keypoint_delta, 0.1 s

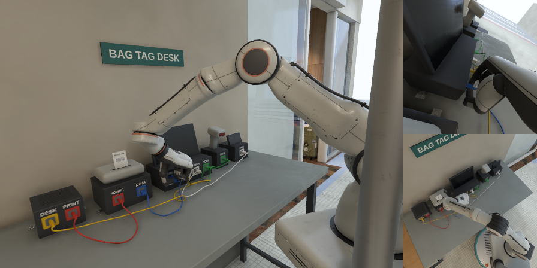R -127 385 849, -12 98 18, 81 0 58, 0, tips 23 51 153, 26 82 156, 9 64 89, -15 61 79, -31 59 72. Base. Camera 1268, -1 20 98, 100 5 0

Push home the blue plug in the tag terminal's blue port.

R495499503504500506497500500t505525486i506474483m500500500r500501500l501500500 B500500500
